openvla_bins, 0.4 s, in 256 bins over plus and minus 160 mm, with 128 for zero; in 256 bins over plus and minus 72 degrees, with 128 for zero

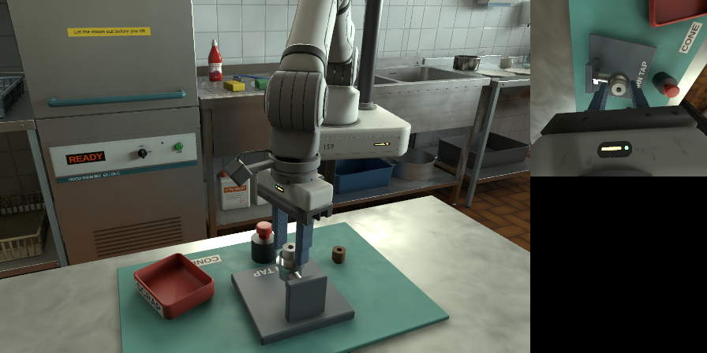R 39 108 584, 0 91 41, -59 -33 73, 40. Base. Camera 439, 1 -91 -40

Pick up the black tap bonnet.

121 104 141 128 128 128 143 128 128 128
